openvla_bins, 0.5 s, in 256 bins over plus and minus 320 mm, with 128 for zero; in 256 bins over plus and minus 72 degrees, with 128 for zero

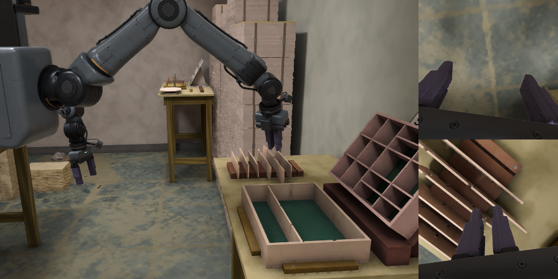R 215 19 1180, 19 86 47, 80 15 -58, 16. L -519 158 1522, 15 96 23, -23 26 -94, 94. Base. Camera 1291, -1 -97 -26

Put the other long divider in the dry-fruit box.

130 123 167 133 66 109 43 128 128 128 128 128 128 255 128 128 128
